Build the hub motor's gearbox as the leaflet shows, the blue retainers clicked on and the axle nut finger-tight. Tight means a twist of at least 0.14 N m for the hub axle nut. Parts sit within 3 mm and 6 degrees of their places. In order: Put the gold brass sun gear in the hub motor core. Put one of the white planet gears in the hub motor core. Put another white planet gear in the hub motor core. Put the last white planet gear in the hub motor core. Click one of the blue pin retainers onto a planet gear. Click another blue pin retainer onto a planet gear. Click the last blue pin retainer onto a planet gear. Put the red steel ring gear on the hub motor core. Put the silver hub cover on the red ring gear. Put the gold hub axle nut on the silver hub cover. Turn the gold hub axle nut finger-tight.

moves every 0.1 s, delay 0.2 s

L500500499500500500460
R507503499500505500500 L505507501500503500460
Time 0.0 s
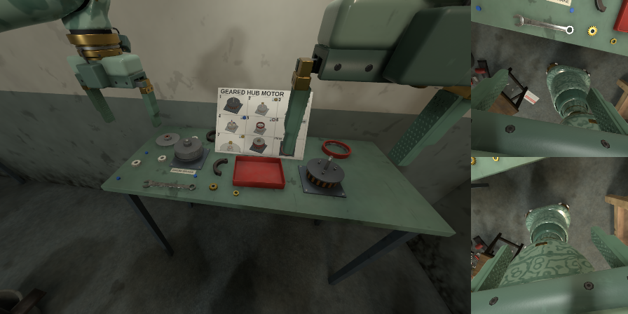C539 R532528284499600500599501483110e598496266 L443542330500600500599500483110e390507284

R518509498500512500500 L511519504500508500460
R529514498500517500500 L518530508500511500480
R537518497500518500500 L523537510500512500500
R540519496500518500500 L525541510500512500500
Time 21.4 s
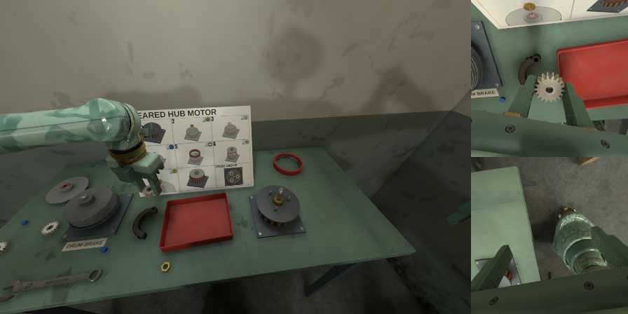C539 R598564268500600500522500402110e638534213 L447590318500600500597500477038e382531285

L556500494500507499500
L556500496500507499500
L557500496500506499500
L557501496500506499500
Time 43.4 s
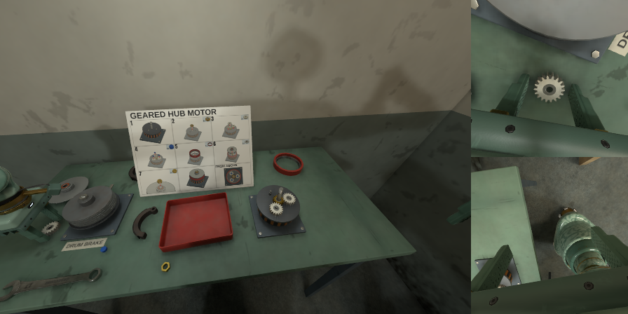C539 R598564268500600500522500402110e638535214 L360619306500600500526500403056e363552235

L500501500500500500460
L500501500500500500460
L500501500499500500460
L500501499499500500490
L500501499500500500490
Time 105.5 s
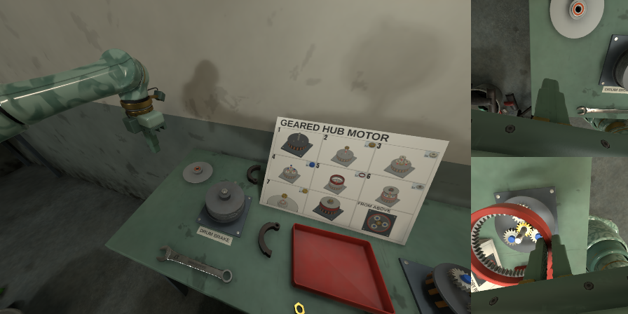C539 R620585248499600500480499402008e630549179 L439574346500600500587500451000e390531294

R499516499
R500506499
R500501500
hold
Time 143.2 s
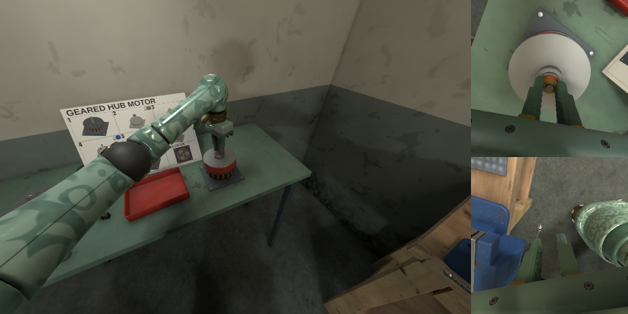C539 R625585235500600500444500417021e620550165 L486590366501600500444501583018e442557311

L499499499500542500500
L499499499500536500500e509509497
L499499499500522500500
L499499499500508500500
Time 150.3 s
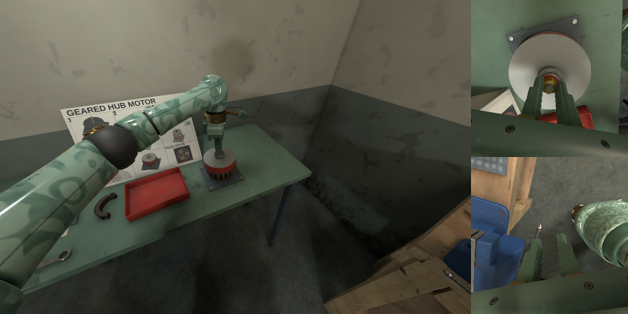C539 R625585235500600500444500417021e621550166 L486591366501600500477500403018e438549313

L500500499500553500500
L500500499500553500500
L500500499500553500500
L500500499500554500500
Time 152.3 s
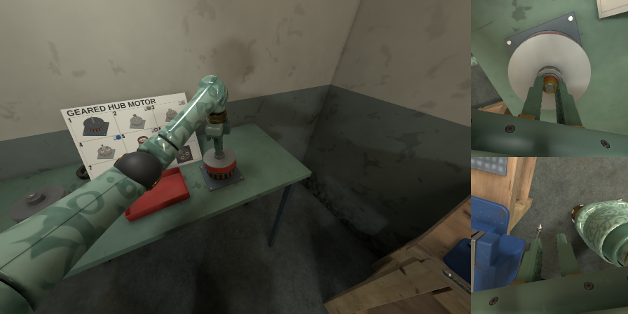C539 R625585235500600500444500417021e620550166 L486591366502600500513500599018e447562310

hold
hold
L500500500500495500500
L499500500500475500500
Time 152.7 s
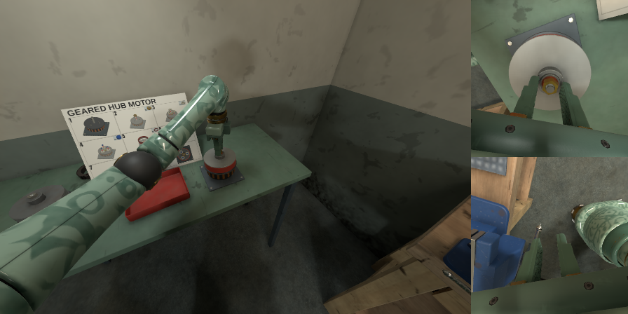C539 R625585235500600500444500417021e621550166 L486591366501600500512500599030e447562310

L499499500500454499500
L500499500500444499500
L500500499500443500500
L500500499500443500500
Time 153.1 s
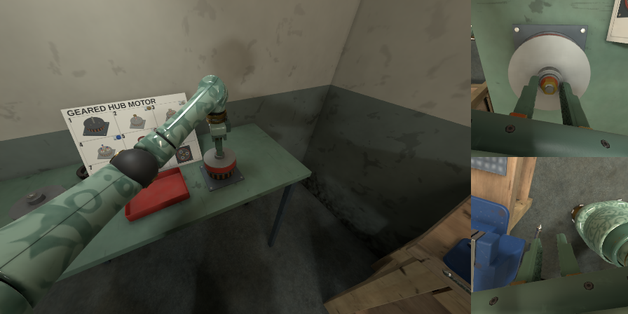C539 R625585235500600500444500417021e621550166 L486591366502600500458501591030e444560311

L500499500500443500500
L500499500500443500500
L500499499500443500500
L500500499500443500500
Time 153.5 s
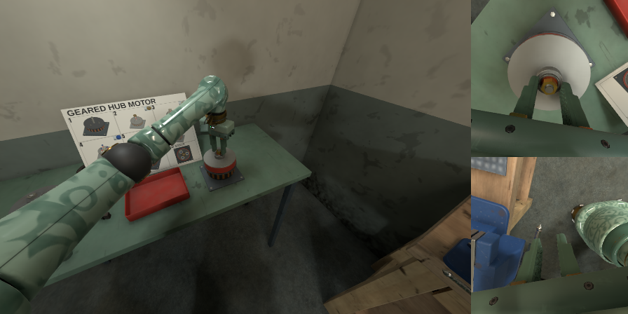C539 R625585235500600500444500417021e621550166 L486591366501600500404501529030e441556312

L500499500500443500500
L500499500500444500500
L500499500500443500500
L499500499500443500500
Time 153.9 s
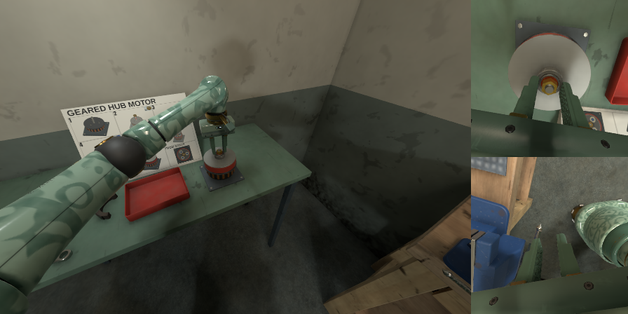C539 R625585235500600500444500417021e621550166 L486591366501600500414501449030e439553312

L499499499500443500500
L500499499500443500500
L500499500500443500500
L500500500500443500500
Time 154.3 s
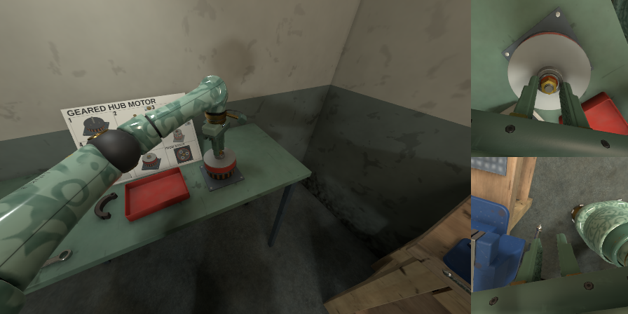C539 R625585235500600500444500417021e621550166 L486591366501600500481500402030e438549313

L500499500500443500500
L500499499500444500500
L500499499500444500500
L499500499500443500500
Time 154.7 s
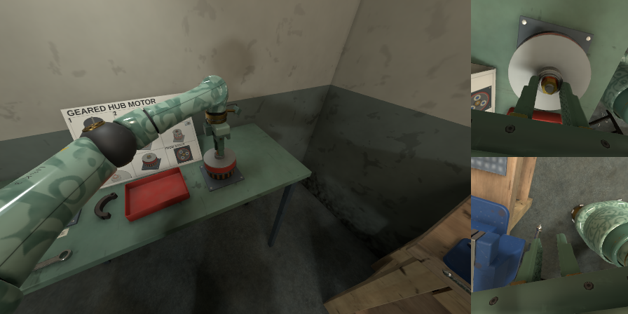C539 R625585235500600500444500417021e621550166 L486591366500600500560500420030e437545313

L500499500500443500500
L500499500500443500500
L500499499500443500500
L499500499500444500500
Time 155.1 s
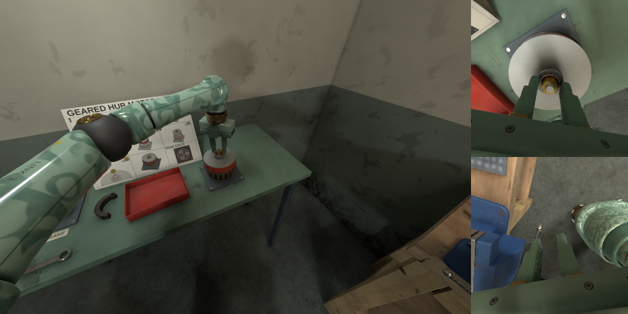C539 R625585235500600500444500417021e621550166 L486591366500600499600499491030e437541313

L500499500501444500500
L500499500501443500500
L501499499500443499500
L500500499500443499500e500488500
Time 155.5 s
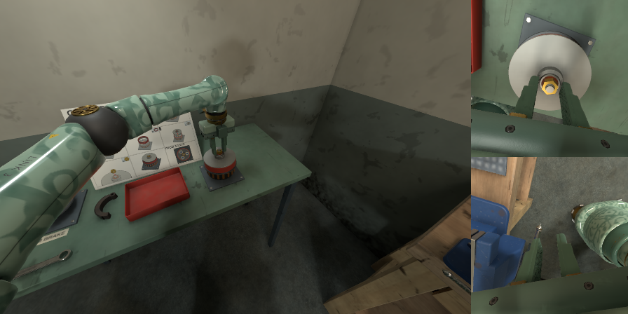C539 R625585235500600500444500417021e621550166 L486591366501600500573500568030e436537313

L500499500500449500500
L500499500500469500500
L500499499500489500500
hold
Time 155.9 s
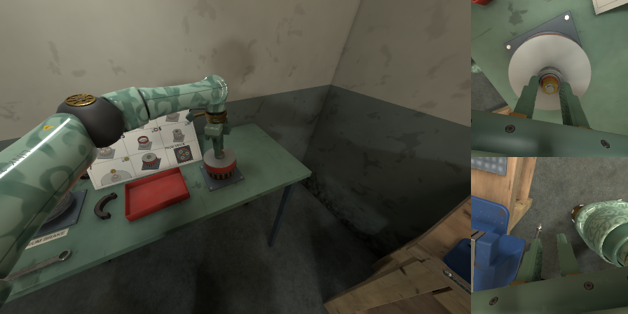C539 R625585235500600500444500417021e621550166 L486591366501600500514500599030e436533313

hold
L500500500500500500470
hold
hold
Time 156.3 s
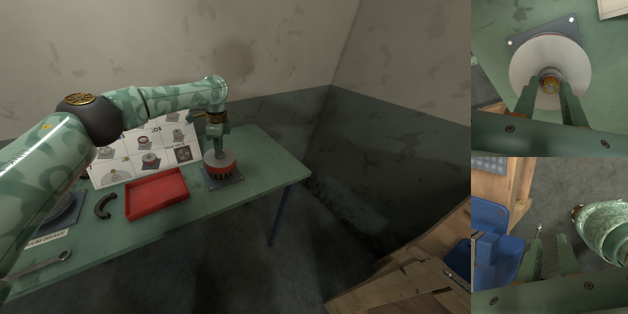C539 R625585235500600500444500417021e621550166 L486591366501600500512500599022e436533313

hold
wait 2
L500500499500524500500
L500500499500547500500
L500500499500556500500
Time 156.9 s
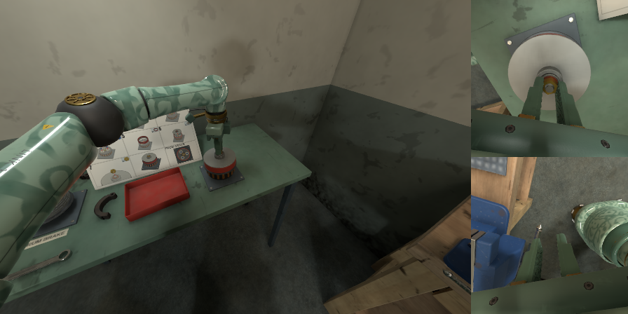C539 R625585235500600500444500417021e621550166 L486591366501600500525500597018e436533313

L500500499500557499500
L500500499500557499500
L500500499500557500500
L500500499500557500500
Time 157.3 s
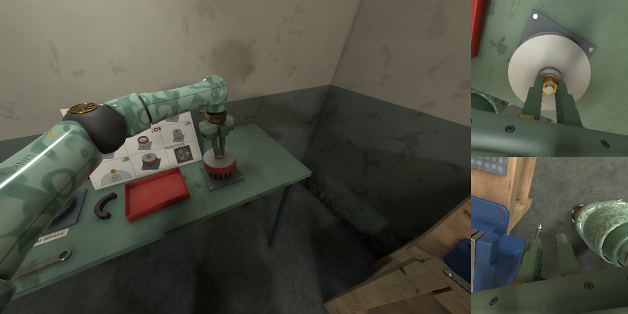C539 R625585235500600500444500417021e621550165 L486591366501600500588499547018e436538313

L500500499500557500500
L500500499500557500500
L500500499500557500500
L500500499500557500500
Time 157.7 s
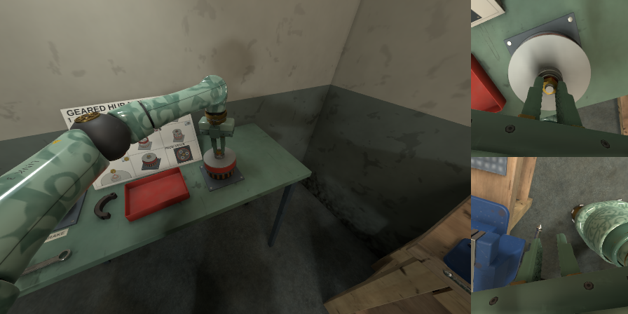C539 R625585235500600500444500417021e621550166 L486591366501600500594499466018e436543313

L500500499500557500500
L500500499500557500500
L500500499500557500500
L500500499500557500500
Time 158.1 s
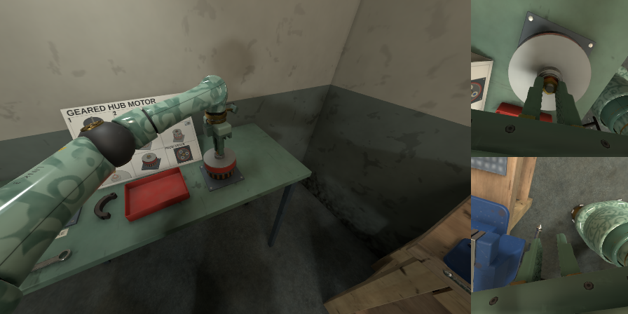C539 R625585235500600500444500417021e621550166 L486591366501600500538500407018e437547313

L500500499500557500500
L500500499500557500500
L500500499500557500500
L500500499500557500500
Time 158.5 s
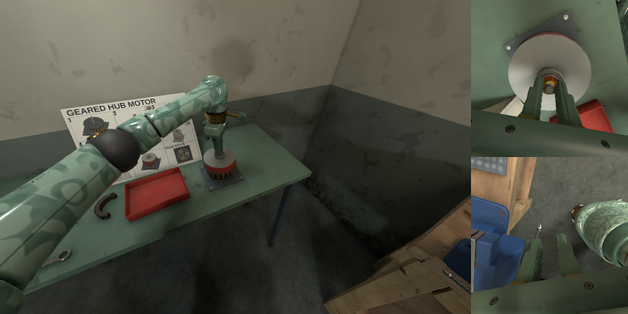C539 R625585235500600500444500417021e621550165 L486591366501600500456501410018e438551313

L500500499500557500500
L500500499500557500500
L500500499500557500500
L500500499500557500500
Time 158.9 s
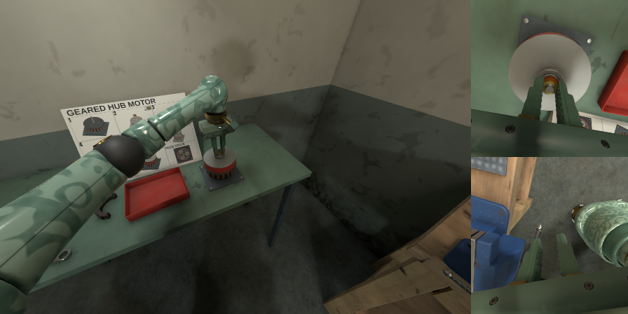C539 R625585235500600500444500417021e621550165 L486591366501600500404501472018e440554312

L500500499500557500500
L500500499500557500500
L499500499500556500500
L499499499500556500500
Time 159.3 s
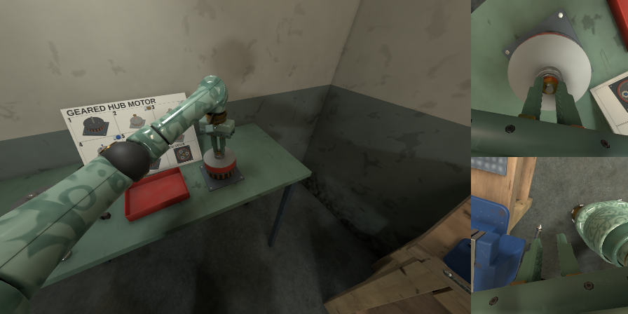C539 R625585235500600500444500417021e621550165 L486591366501600500415501553018e442557311

L499499499500556500500
L499499499500551500500
L500499499500546500500
L500499499500536500500e512509497
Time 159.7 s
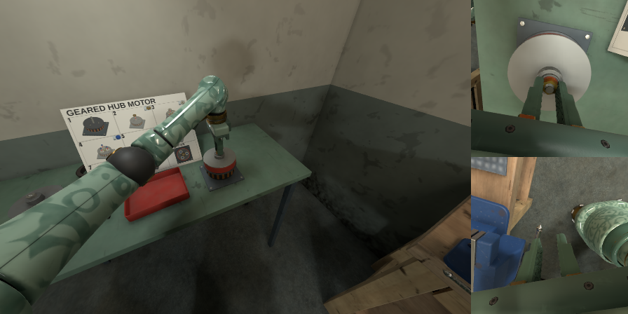C539 R625585235500600500444500417021e620550165 L486591366501600500479500598018e444560311

L500499499500521500500
hold
hold
L500499499500501500511
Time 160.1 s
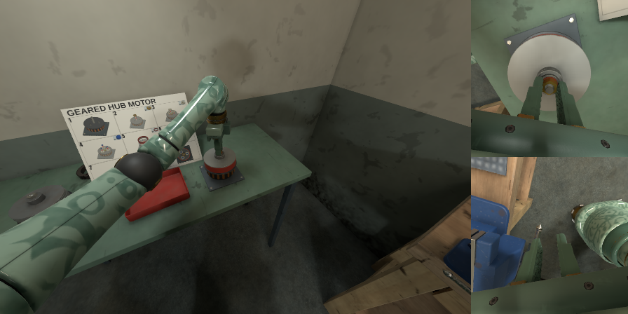C539 R625585235500600500444500417021e621550166 L486592366501600500511500599019e447563310

hold
hold
L499500500
hold
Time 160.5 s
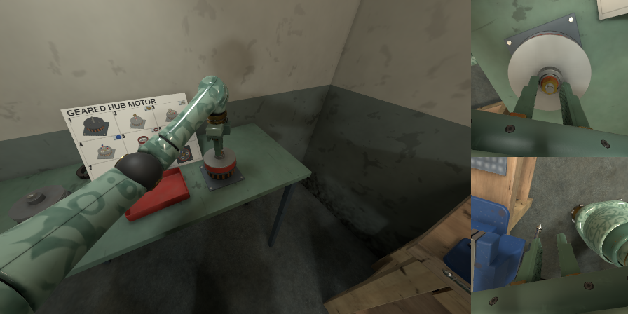C539 R625585235500600500444500417021e621550166 L486591366501600500512500599030e447563310

hold
hold
L500484500500499500500
L499467500500497500500
L493455501500491500500
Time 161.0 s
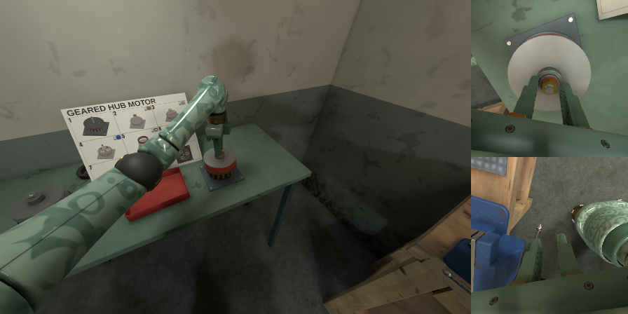C539 R625585235500600500444500417021e621550166 L486591366501600500512500599030e447561310

L485453502500486500500
L473458504500484500500
L465467505500484500500e471465502
L466477505500483500500e473472500
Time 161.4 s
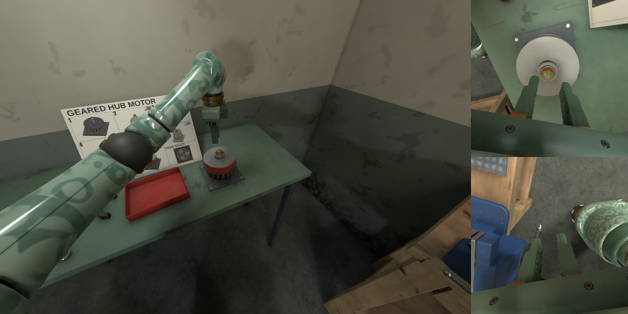C539 R625585235500600500444500417021e621550166 L482573367501600500498500600030e440546313

L473485504500484500500
L485493502500491500500
hold
hold
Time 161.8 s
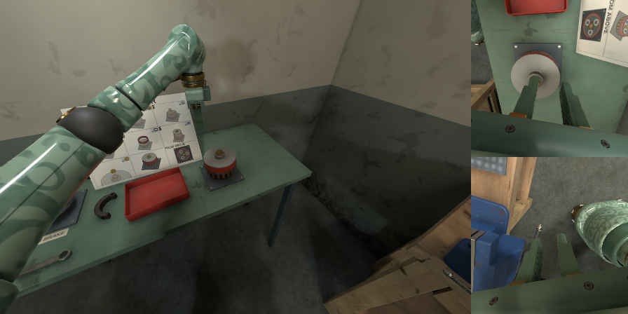C539 R625585235500600500444500417021e621550166 L469564369501600500475500597030e432537313

hold
hold
hold
hold
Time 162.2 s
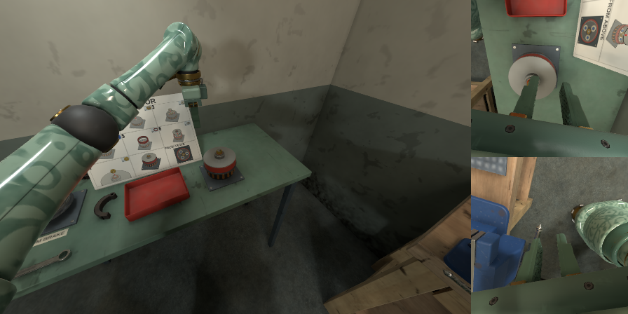C539 R625585235500600500444500417021e621550166 L469564369501600500475500597030e432537313

hold
hold
hold
hold
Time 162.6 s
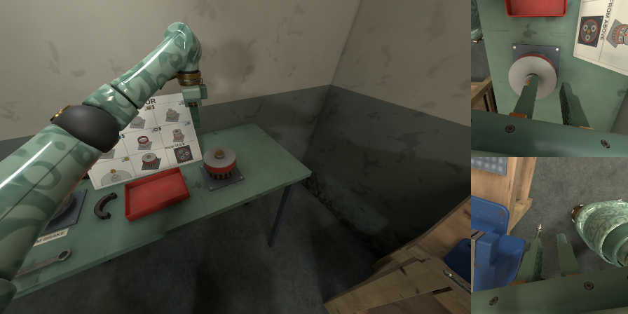C539 R625585235500600500444500417021e621550166 L469564369501600500475500597030e432537313

done
